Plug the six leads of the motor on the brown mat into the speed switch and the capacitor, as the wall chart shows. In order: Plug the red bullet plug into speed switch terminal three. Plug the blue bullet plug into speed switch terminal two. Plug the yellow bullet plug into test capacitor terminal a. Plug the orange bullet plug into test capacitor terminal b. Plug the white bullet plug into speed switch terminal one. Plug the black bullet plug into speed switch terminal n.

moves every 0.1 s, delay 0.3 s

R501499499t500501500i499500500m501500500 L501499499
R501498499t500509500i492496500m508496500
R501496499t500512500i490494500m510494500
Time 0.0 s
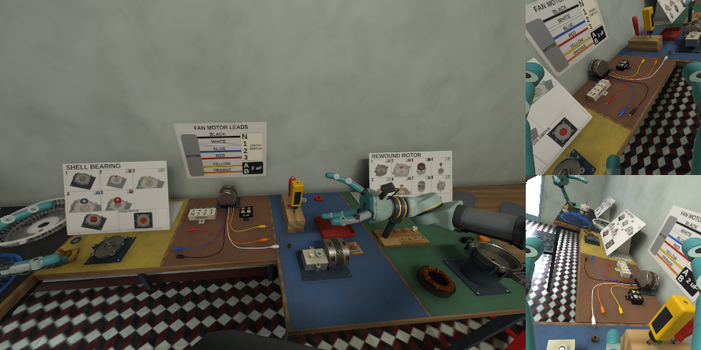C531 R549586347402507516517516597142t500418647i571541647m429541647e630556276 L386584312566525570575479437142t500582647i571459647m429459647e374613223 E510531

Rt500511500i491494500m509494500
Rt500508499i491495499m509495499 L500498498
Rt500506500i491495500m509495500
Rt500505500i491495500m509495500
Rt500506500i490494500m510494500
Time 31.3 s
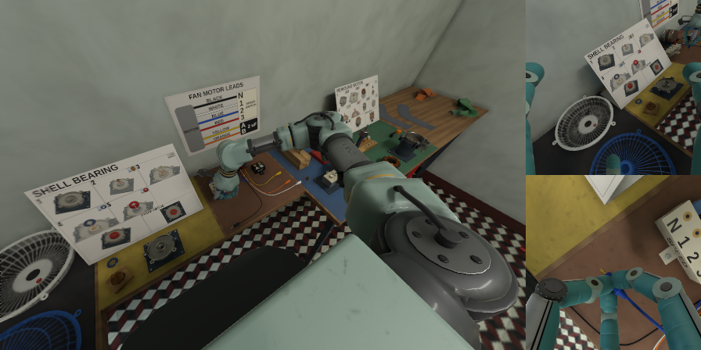C548 R460648357477597510546502589003t500492641i510501643m490500643e539570353 L359579214502525597598479504142t500582647i571459647m429459647e411607140 E467548

R492499533530481486500
R492500536529480486500
R492503537528481486500
R493507537526483487500
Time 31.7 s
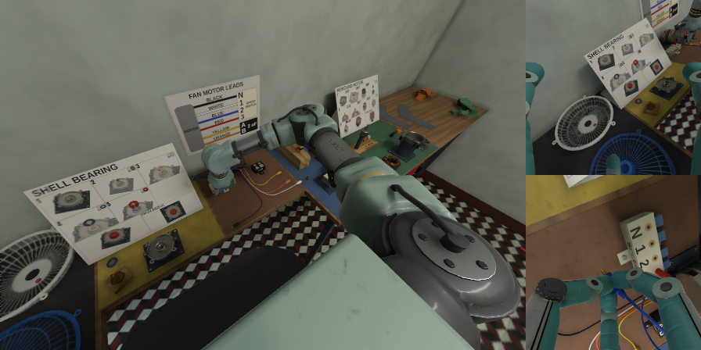C548 R457647368488592538524466591002t500492641i510501643m490500643e529567352 L359578214502525597598479504142t500582647i571459647m429459647e411606140 E467548

R494512535522485489500
R496518528517489492500
R497521520511493495500
R499517510506496498500
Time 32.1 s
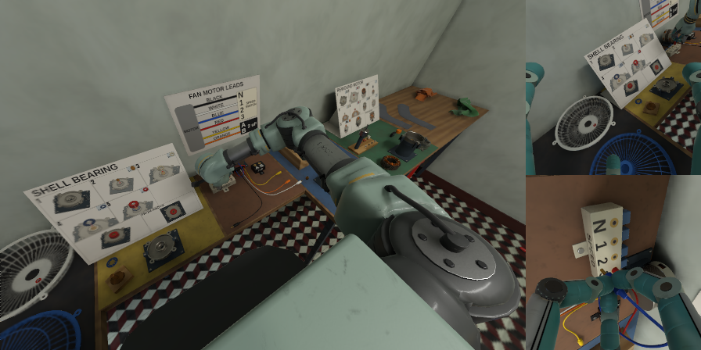C548 R455648380491578561499438579002t500492641i510501643m490500643e522571350 L359578214502525597598479504142t500582647i571459647m429459647e411606140 E467548

hold
hold
R502499500
hold
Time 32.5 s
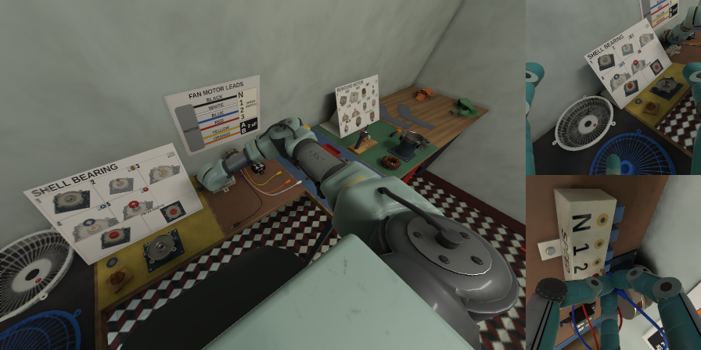C548 R453654387490571570489429570002t500492641i510501643m490500643e520576348 L359578214502525597598479504142t500582647i571459647m429459647e411606140 E467548

hold
R501500500499501501500
R501502499499503503500e495501498
R501503499498503503500
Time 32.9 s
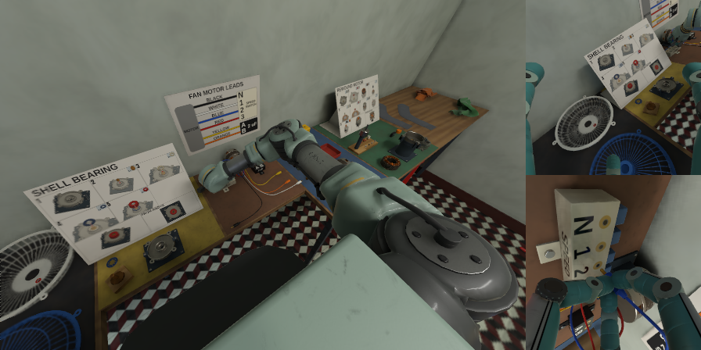C548 R453655387489570570489429569002t500492641i510501643m490500643e520576348 L359578214502525597598479504142t500582647i571459647m429459647e411606140 E467548

R502503500
R503503502
R503503502
R503502502
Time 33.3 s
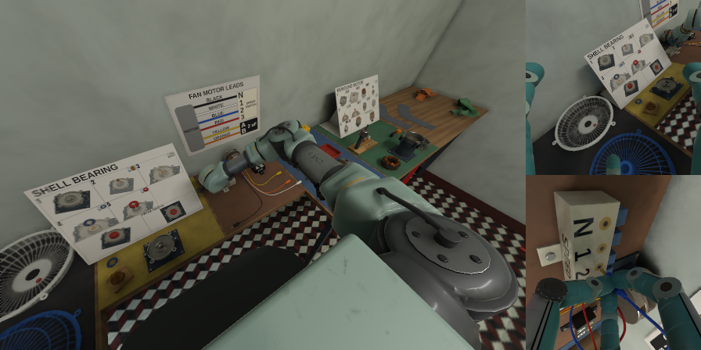C548 R453656387489571570492430571002t500492641i510501643m490500643e520577348 L359578214502525597598479504142t500582647i571459647m429459647e411607140 E467548

R502502500
R501502500m524496485
hold
hold
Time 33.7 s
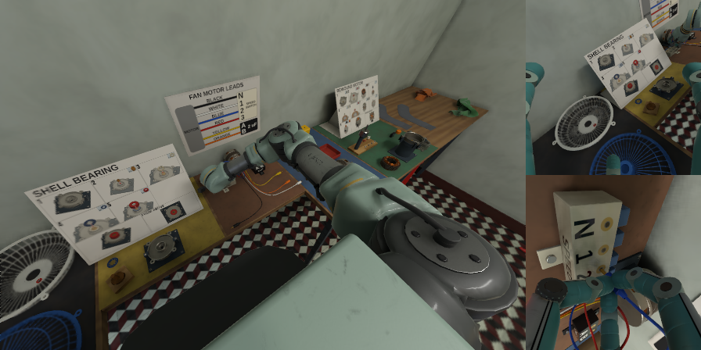C548 R454657388489571569492430571002t500492641i510501643m490500643e520577348 L359579214502525597598479504142t500582647i571459647m429459647e411607140 E467548

hold
hold
R502500499
R502502499t500511493i471490478m530492478
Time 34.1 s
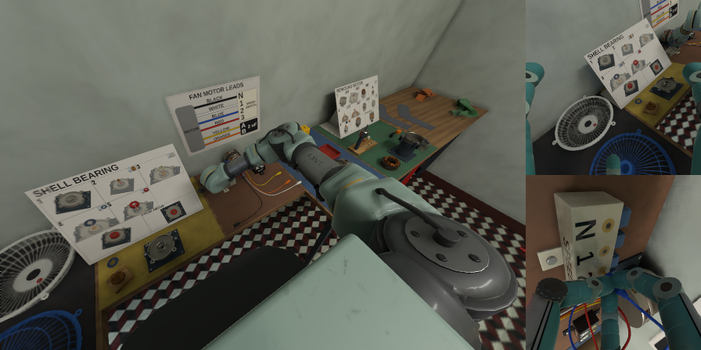C548 R453658388489571569492430571002t500493640i510501643m490501643e520578348 L359579214502525597598479504142t500582647i571459647m429459647e411607141 E467548

R502504498t500512492i470489476m531491476
R502507498t500513491
R502509497t500512492i469489475m531491475
R502510497
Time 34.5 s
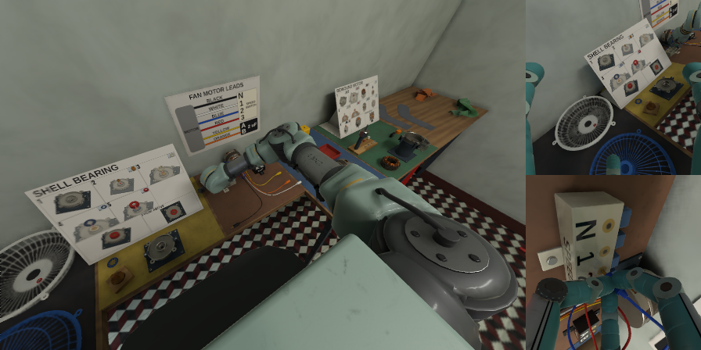C548 R453658388489571569492430571002t500493640i510501643m490501643e520578348 L359579214502525597598479504142t500582647i571459647m429459647e411607141 E467548

R502511497
R502511497m531490475
R502511498
R502511498m531489475
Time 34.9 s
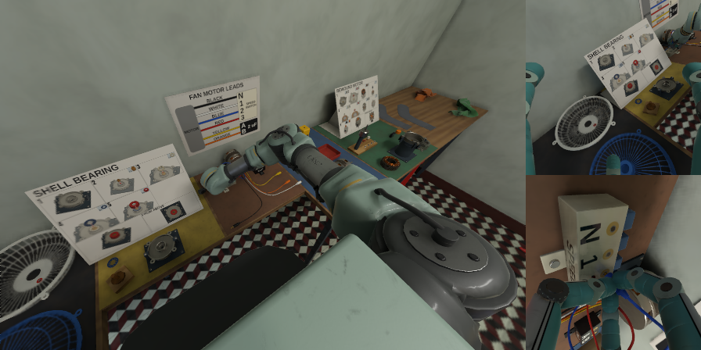C547 R453659388489571570493429570000t500495639i510502644m490502643e519580348 L359579214502525597598479504142t500582647i571459647m429459647e411607141 E467548

hold
hold
R502502498t500507496i476490483m524490483
R502498497t500502498i491496495m509497495
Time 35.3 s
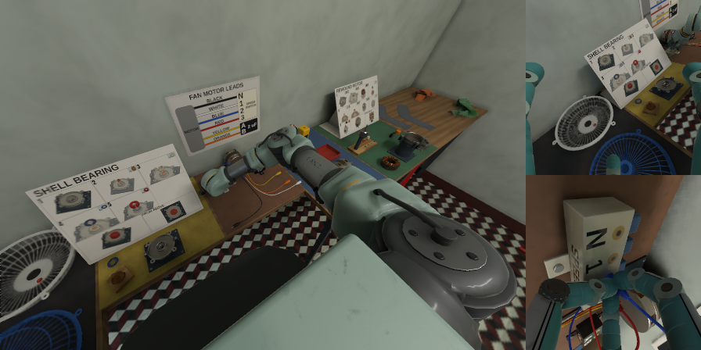C547 R453661388489570570493429570000t500496639i510502644m490502644e519581348 L359579215502525597598479504142t500582647i571459647m429459647e411607141 E467548

R502496496t500499500i501500500m499500500
R503494493t500498500i502501500m498501500
R503490490t500497500i503502500m497502500
R504485485t500496502i505504501m495504501
R504481478500499499500t500492504i505505502m495505502e501487504
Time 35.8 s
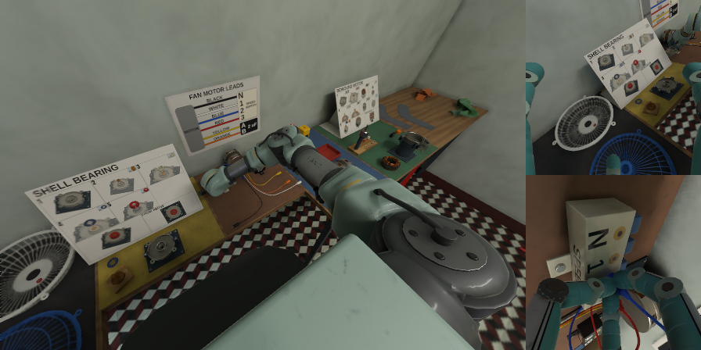C548 R454660386489571569492430571003t500494640i511502644m489503644e520580347 L359579214502525597598479504142t500582647i571459647m429459647e411607140 E467548

R506478471499498497500t500490505i505506502m495505502e502482505
R508476463497493493500t500491505m497504502
R512476458495488488500t500494503m498503501
R517480456493483483500t500496502
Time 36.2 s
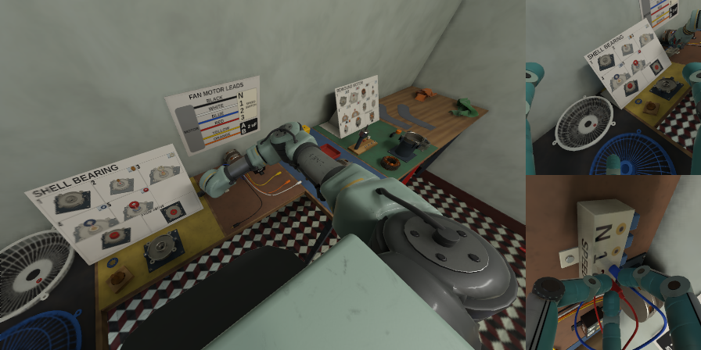C548 R455655380489572569491430571017t500486643i516507645m484507645e521576349 L359578214502525597598479504142t500582647i571459647m429459647e411607140 E467548

R523484456491479478500i501501501
R528490460490477476500m499501500
R532493466489475474500t500499500e506476504
R535496477488475474500e512476505
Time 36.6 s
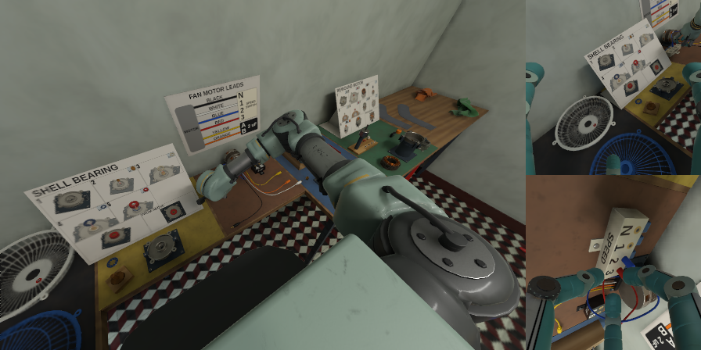C548 R459649367490577563469438572025t500480646i518510646m482510646e523569351 L359578214502525597598479504142t500582647i571459647m429459647e411606141 E467548

R538498487488475474500
R540499500488475474500
R541500509488474474500
R541500519489475474500
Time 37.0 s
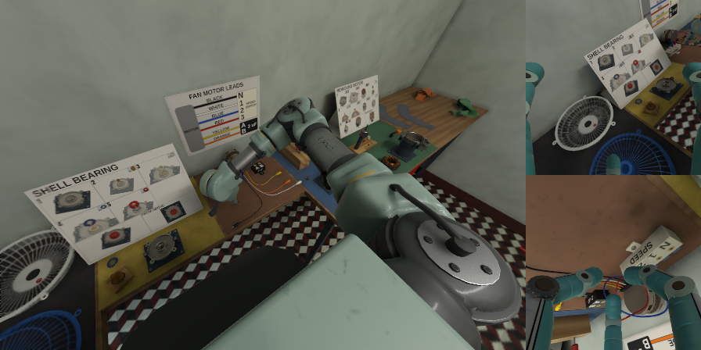C548 R470648358498586551435460565027t500479646i519510647m482511646e526561352 L359578214502525597598479504142t500582647i571459647m429459647e411607141 E467548

R540501526489475475500
R539501531489475475500
R538501536489476476500
R538501538489476476500
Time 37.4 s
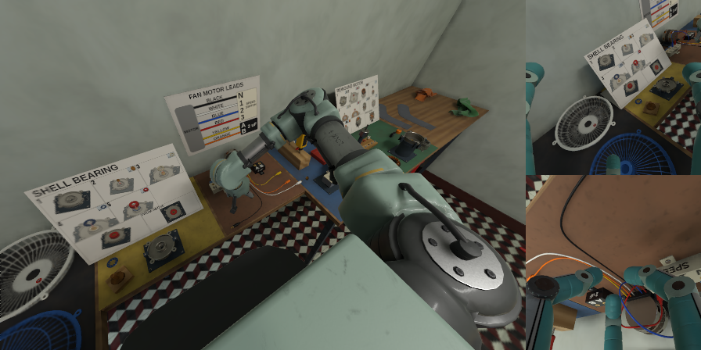C548 R482648362511590542412489546027t500479646i519510647m481511646e534558354 L359578214502525597598479504142t500582647i571459647m429459647e411607141 E467548

R538502540490476476500
R537503541490476476500
R537504542490476476500
R535504542489476476500
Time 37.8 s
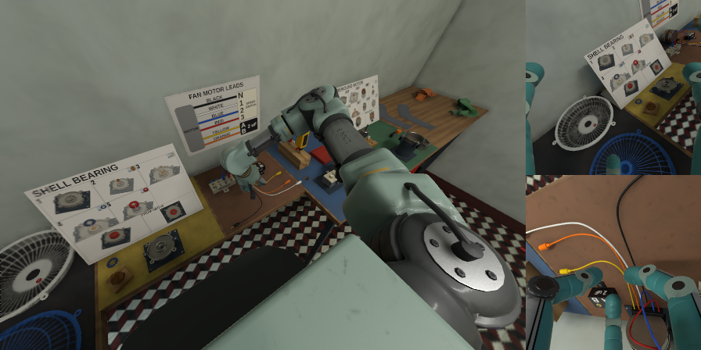C548 R494649373525590535404518521027t500479646i519510647m481511646e539557354 L359578214502525597598479504142t500582647i571459647m429459647e411607140 E467548

R534505542489475476500
R532508540490475475500
R530511537490475476500e492528498
R525516532491477477500e489533496
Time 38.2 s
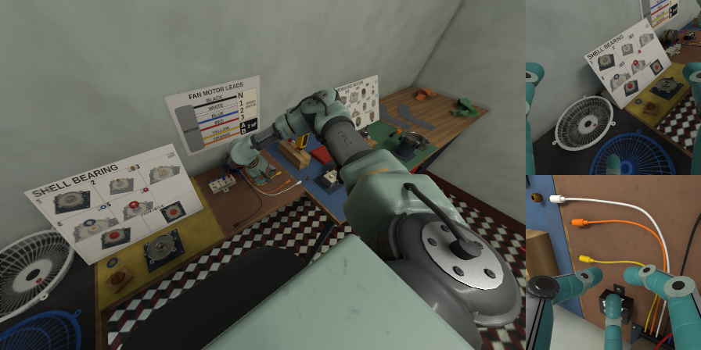C548 R506650387539586533410544493027t500479646i519510647m481511646e540560354 L359578214502525597598479504142t500582647i571459647m429459647e411607140 E467548

R521521525491479480500
R516526517494484485500
R512527511496489490500
R508521506
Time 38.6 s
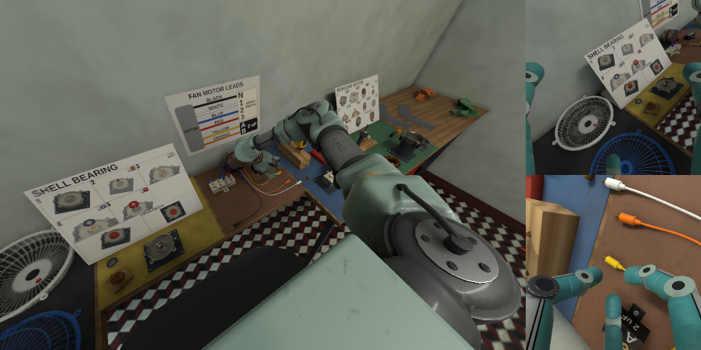C548 R514655398551578536430562466027t500479646i518510647m481511646e537568353 L359578214502525597598479504142t500582647i571459647m429459647e411606140 E467548

hold
hold
hold
hold
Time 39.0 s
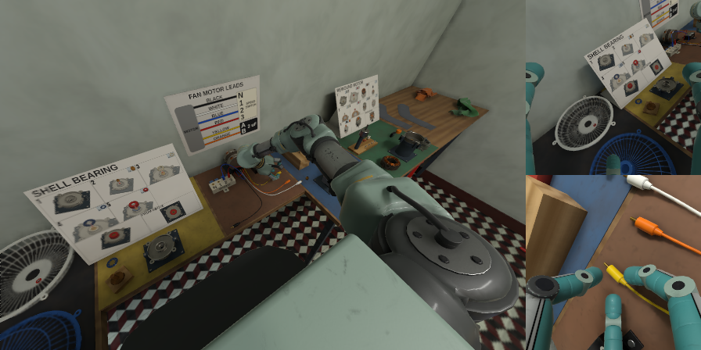C548 R517662401555574538439567457027t500479646i519510647m481511646e534576351 L359578214502525597598479504142t500582647i571459647m429459647e411606140 E467548

R507503507
R511506513500499500500
R512511514
R509513509
R505515504
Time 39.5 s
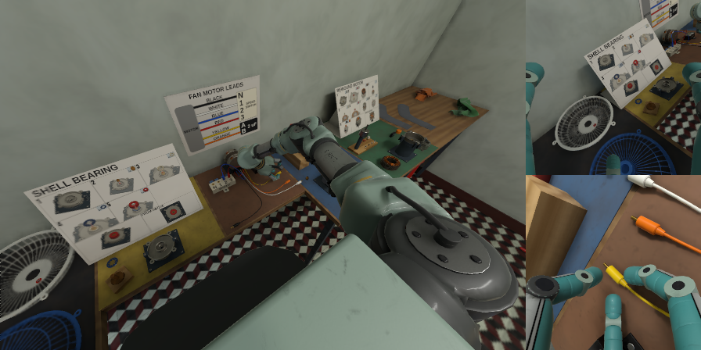C548 R519663403555574538439567457027t500479646i519510647m481511646e535577351 L359578214502525597598479504142t500582647i571459647m429459647e411607140 E467548

R503514501
hold
R503508499
Ri500505501m499504502
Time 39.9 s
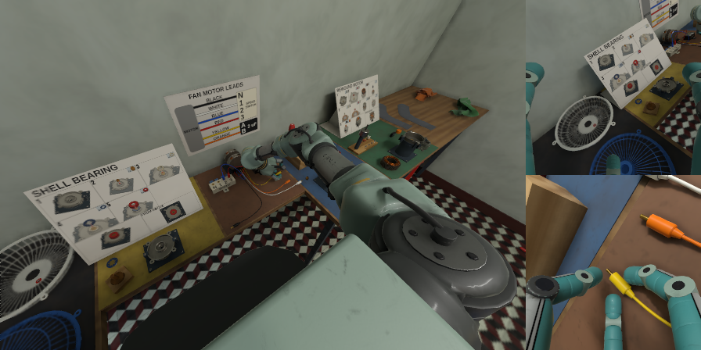C548 R520667406554574539440567457025t500479646i519508646m482509645e534580350 L359578214502525597598479504142t500582647i571459647m429459647e411606140 E467548

Rm499505502
Ri501507502m499507503
hold
Rt500498500i486497496m514496495
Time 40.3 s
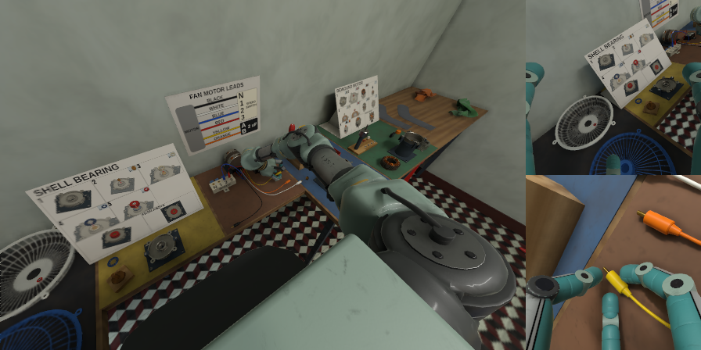C547 R520668406554574539440567457024t500479646i519505645m482506645e533582351 L359579215502525597598479504142t500582647i571459647m429459647e411607141 E467548

Ri484497495m515495494
Rt500499500i486497495m513496495
Ri496503500m505501499
Ri496505501m504503500
Ri497505501m503503500
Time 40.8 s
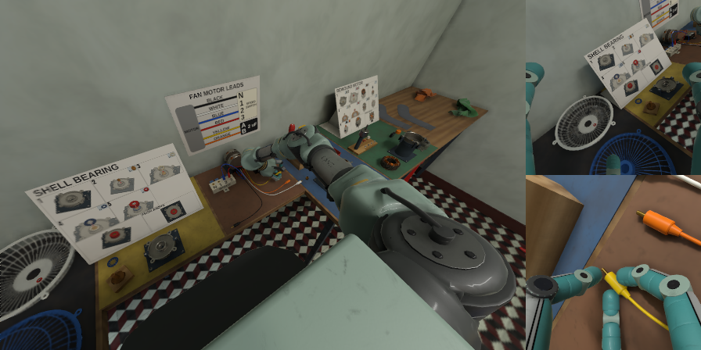C548 R520669406554574539440567457015t500477646i512502643m490502642e533582350 L359578215502525597598479504142t500582647i571459647m429459647e411607141 E467548

hold
hold
hold
hold
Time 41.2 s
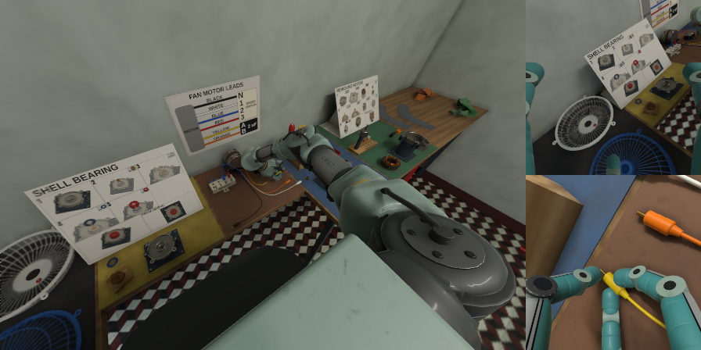C548 R520669406554574539440567457015t500477646i512502644m489503643e533582350 L359578214502525597598479504142t500582647i571459647m429459647e411607141 E467548

Rt500508500i503507503m495506504
Rt500503500i500505502m498505503
Rt500507496i492500497m506500498
Rt500512493i483495491m515495492
Rt500517490i477491485m521491486
Rt500512493
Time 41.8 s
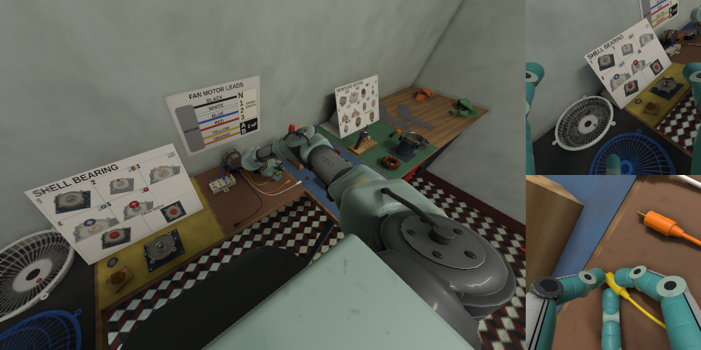C547 R520669406554574539440567457012t500482646i512502644m489503644e533582350 L359578214502525597598479504142t500582647i571459647m429459647e411607141 E467548

R502501499t500509495i478493486
Ri478494486
R502498499t500507497
R502491499m520495487
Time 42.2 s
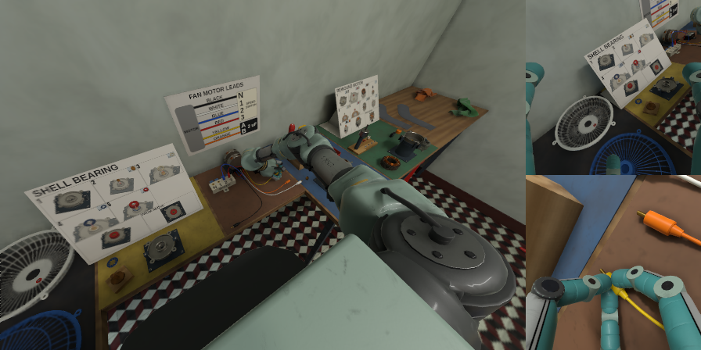C548 R520669406554574539440567457005t500490641i511500643m490501642e533582350 L359578214502525597598479504142t500582647i571459647m429459647e411607141 E467548

R502481499500501501500i478495486
R501468500500502503500m521495487
R500460500500505509500t500505497
R498457500499509517500
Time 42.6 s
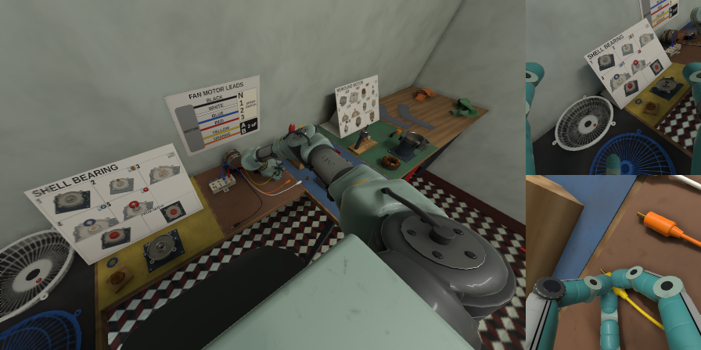C548 R521667405554574539440567457003t500491641i510500643m490500642e534580350 L359578214502525597598479504142t500582647i571459647m429459647e411606140 E467548

R496461500499514525500
R493469500498517531500i477496486e539472504
R491477501498520534500
R488483501498521536500m522495486
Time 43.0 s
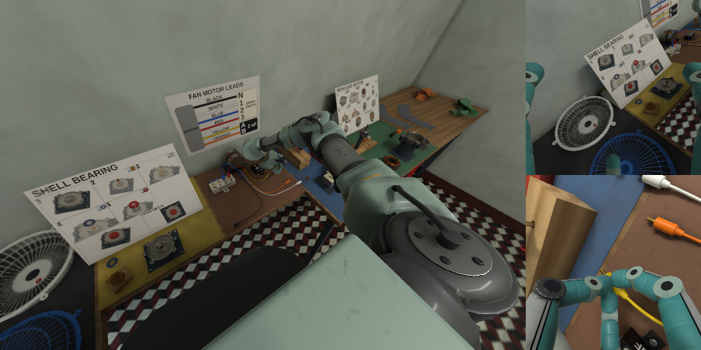C548 R519655405546582535427557462003t500491641i510500643m490501642e544570353 L359578214502525597598479504142t500582647i571459647m429459647e411606140 E467548

R487487501498521537500t500504498
R487490501498520537500m522496486
R486492501498520537500
R485494501499521537500i477496485m523496486
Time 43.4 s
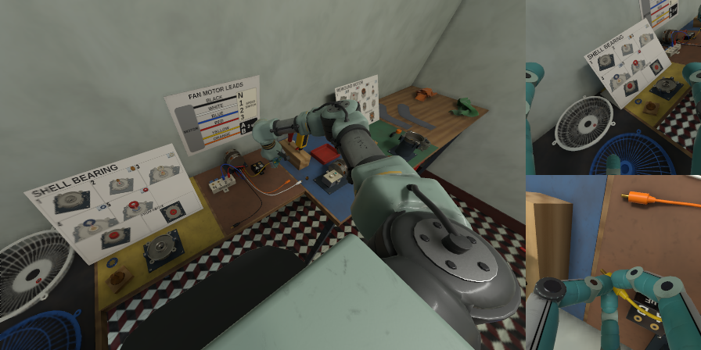C548 R515650405518595526405524480003t500491641i510500643m490501642e556565353 L359578214502525597598479504142t500582647i571459647m429459647e411606140 E467548

R484495502499521537500
R483497502499521537500i476496485
R481498504498520537500m523496485
R478500505498520537500t500503498
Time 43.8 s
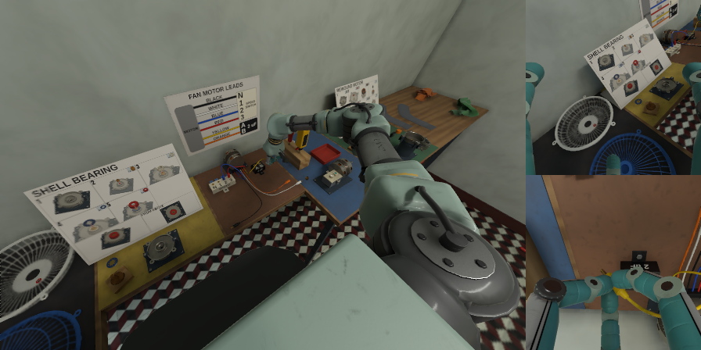C548 R509648406485596523401484503003t500491641i510500643m490501643e569567350 L359578214502525597598479504142t500582647i571459647m429459647e411606140 E467548

R476503507499519535500i476497485
R474507509499518531500t500506496i477496485
R475513510499514525500
R479520509500510518500m522495486
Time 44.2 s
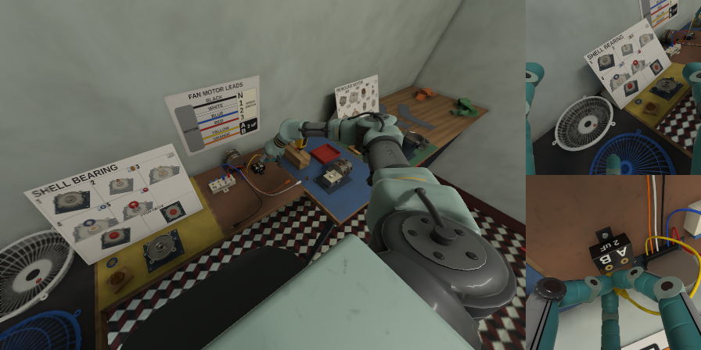C548 R501648408454584528418447524003t500491641i510500643m490501643e576572347 L359578214502525597598479504142t500582647i571459647m429459647e411606140 E467548

R486521506500506512500e486522499
Re490513500
hold
R500501499
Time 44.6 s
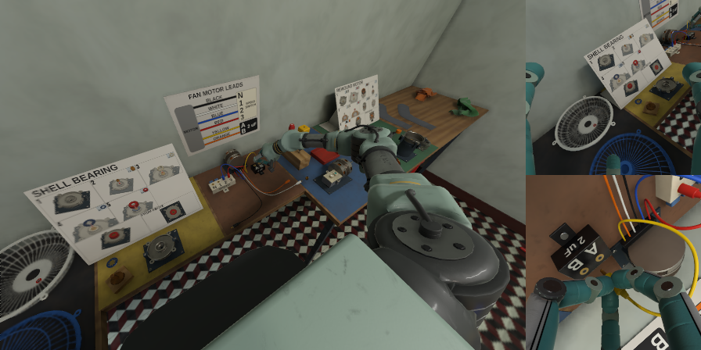C548 R493653411440572534437431534003t500492640i510500643m490501643e574581345 L359578214502525597598479504142t500582647i571459647m429459647e411606140 E467548

hold
hold
hold
hold
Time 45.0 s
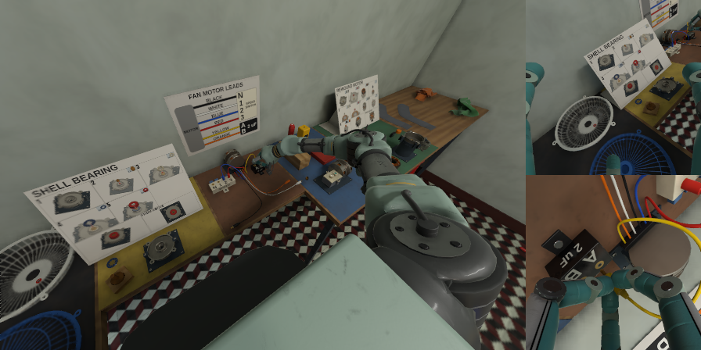C548 R492655411438570535439429535003t500492640i510500643m490501643e573582345 L359578214502525597598479504142t500582647i571459647m429459647e411607140 E467548

R500498499m522495485
R499498499i477497486
hold
Rt500505497
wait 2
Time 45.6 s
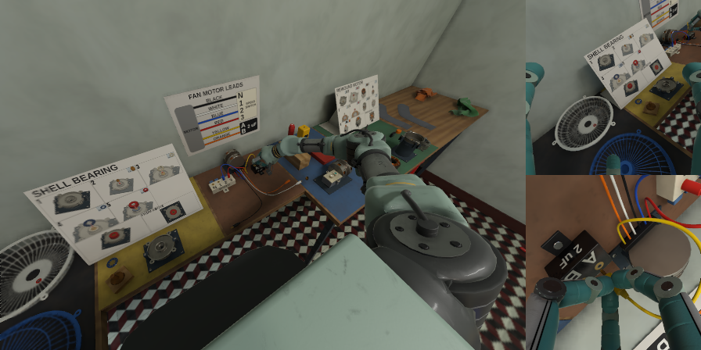C548 R492655411438570535439429535003t500492640i510500643m490501643e573582345 L359578214502525597598479504142t500582647i571459647m429459647e411607140 E467548

R500501500497504502500
R500503500495507503500
R500504501495507503500
R500503502497504502500
R500502502
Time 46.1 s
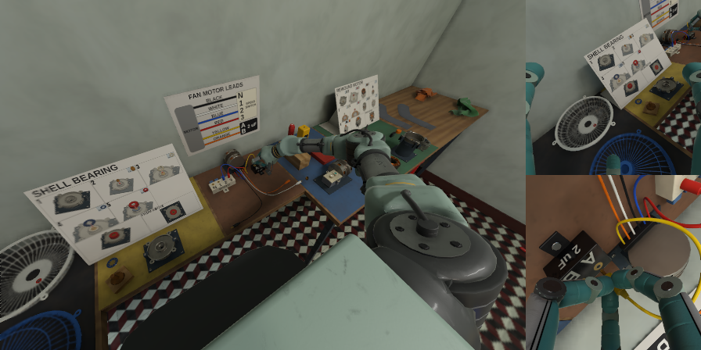C548 R491655411438570535441429538003t500492640i510500643m490501643e572582346 L359578214502525597598479504142t500582647i571459647m429459647e411607140 E467548

R500502502
R500503500
R500503500
Rm522494485
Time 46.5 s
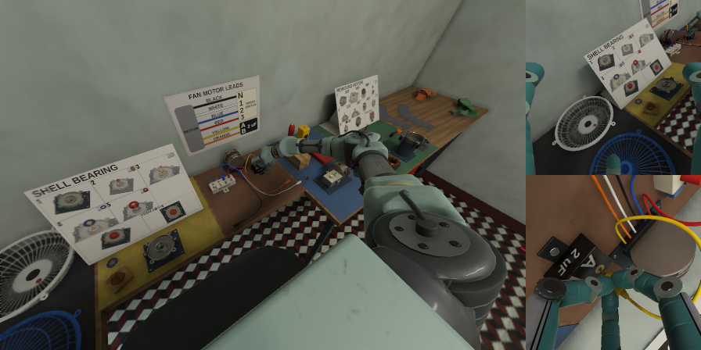C548 R491657412438570536443429542003t500492640i510500643m490501643e571583346 L359578214502525597598479504142t500582647i571459647m429459647e411607140 E467548

R501500499
hold
hold
R501496499t500504498i478498488m520496487
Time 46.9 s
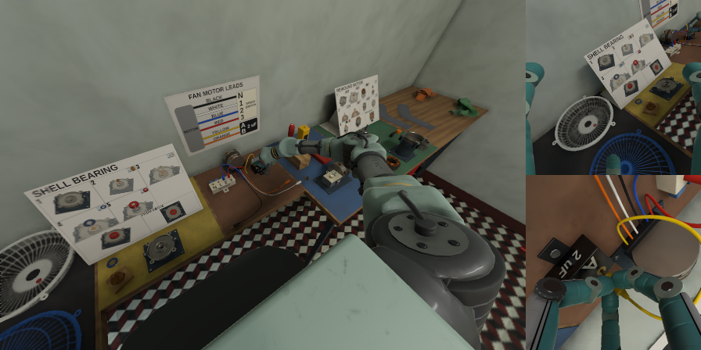C548 R491657413438570536443429542002t500492640i510501643m490501643e571584346 L359578214502525597598479504142t500582647i571459647m429459647e411607141 E467548

R501492499t500502499i480499490m518497489
Rt500501500i482500491m517498491
Rt500500501i483500491m516498491
Ri484501492m515498492
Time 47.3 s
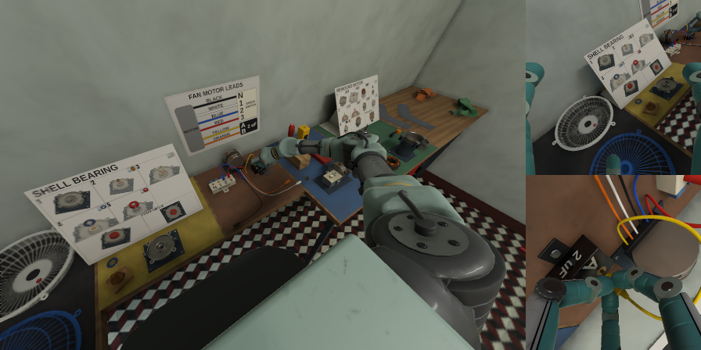C548 R491657412438570536443429542003t500492640i510501643m490502643e571584345 L359578214502525597598479504142t500582647i571459647m429459647e411607140 E467548

Rt500499500i487497493m512497494
hold
Ri488497494m512497494
R501499498501499501500i488498494m511498494
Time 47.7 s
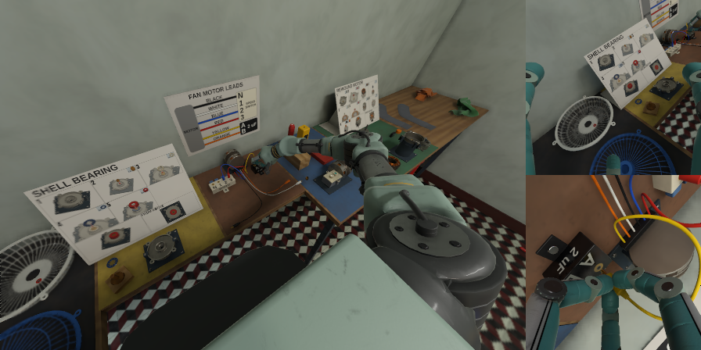C548 R491656412438570536443429542004t500491641i510501643m490502643e571583346 L359578214502525597598479504142t500582647i571459647m429459647e411607140 E467548

R501500497504497501500
R502501497505496501500i488499494
R501501499505497501500
R501501501m511498495
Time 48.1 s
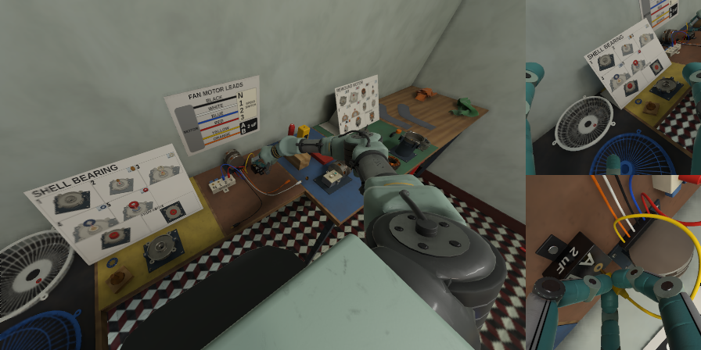C548 R491656412438570536443428541005t500490641i511500643m490501643e572584345 L359578214502525597598479504142t500582647i571459647m429459647e411607140 E467548

R500502502
R499502501
R500503500
hold
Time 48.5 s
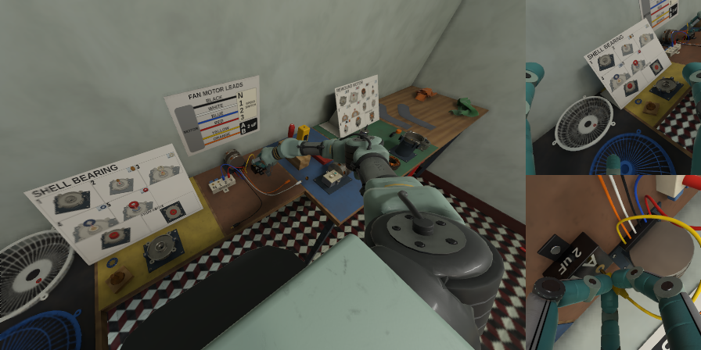C548 R491657412436568537443426536005t500490641i511500643m490501643e572585344 L359578214502525597598479504142t500582647i571459647m429459647e411607140 E467548

R501501499
hold
hold
hold
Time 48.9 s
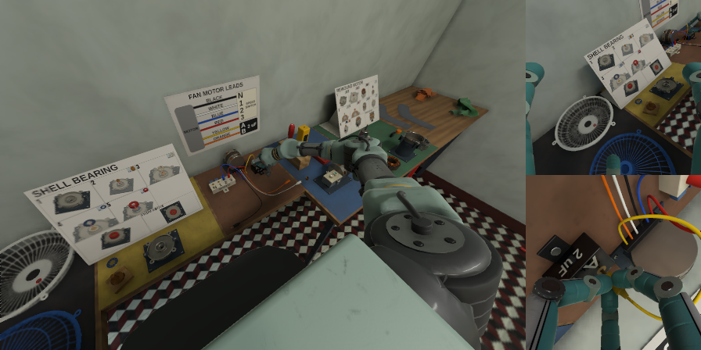C548 R491658413436568537443426536005t500490641i510500643m490501643e572586344 L359578214502525597598479504142t500582647i571459647m429459647e411607140 E467548

hold
R501501499
R501502499
R501504499
R501505499
R501505499
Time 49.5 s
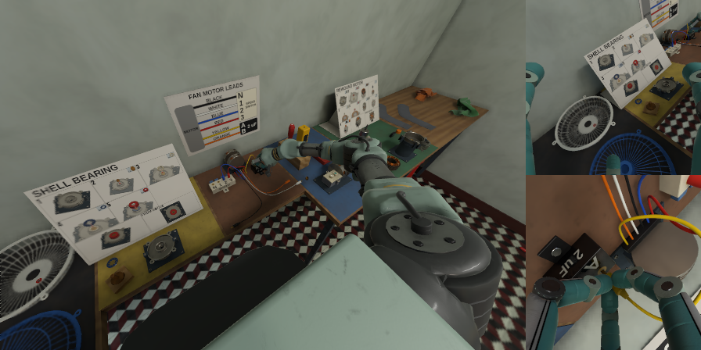C548 R491658413436567537443426536005t500490641i510501643m490501643e572587344 L359578214502525597598479504142t500582647i571459647m429459647e411607140 E467548

Rt500499500
hold
R501502499
hold
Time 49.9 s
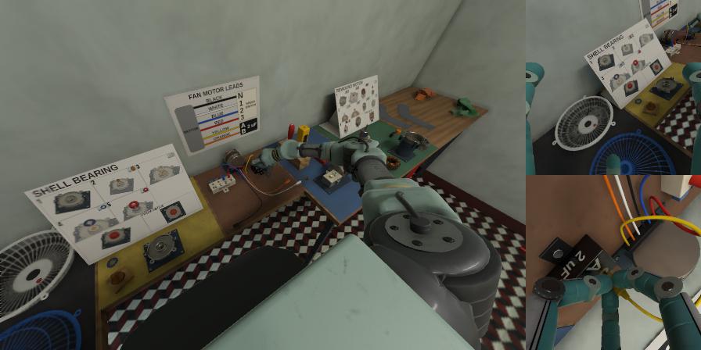C548 R491659413436567537443426536005t500490641i510501643m490502643e571588344 L359578214502525597598479504142t500582647i571459647m429459647e411607141 E467548

hold
R501499500500500500500
hold
hold
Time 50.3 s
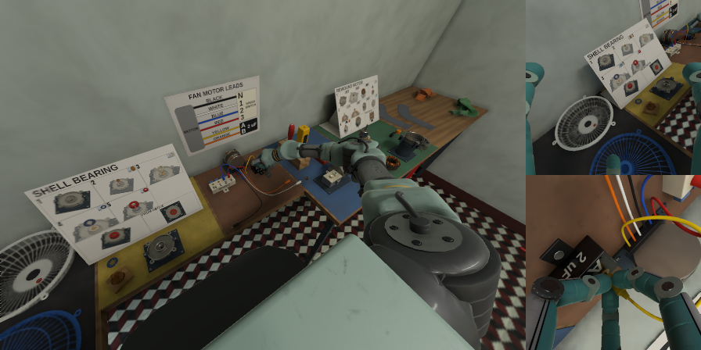C548 R491659413436567537443426536005t500489641i510501643m490502643e571588344 L359578214502525597598479504142t500582647i571459647m429459647e411607141 E467548

hold
hold
Ri489498495m510498495
R501499499t500497502i494500497m505501497
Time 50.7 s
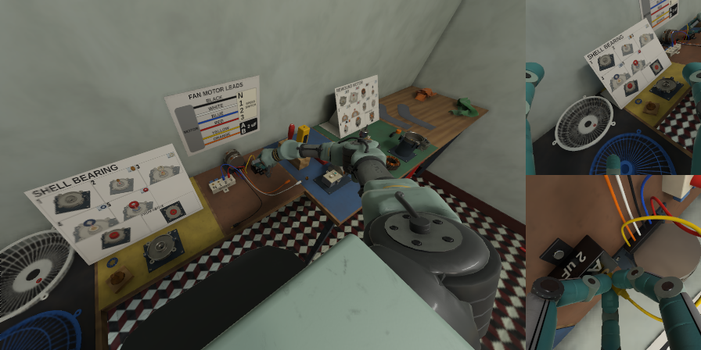C548 R491659413436567537443426536005t500489641i510501643m490502643e571588344 L359578214502525597598479504142t500582647i571459647m429459647e411607141 E467548

Rt500493504i503505501m497505501
Rt500490505i508508503m492508503
Ri508509503m492508503
Ri507508503m494506503
Rt500494502i503504501m497503501
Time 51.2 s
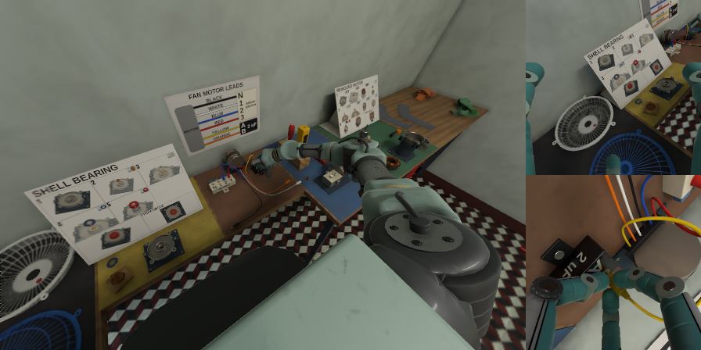C548 R491659413436567537443426536014t500484644i513505644m487506644e572588344 L359578214502525597598479504142t500582647i571459647m429459647e411607140 E467548

Ri501501500m500501500
Rt500493503
Rt500493503
R501499499t500492503
R501496499
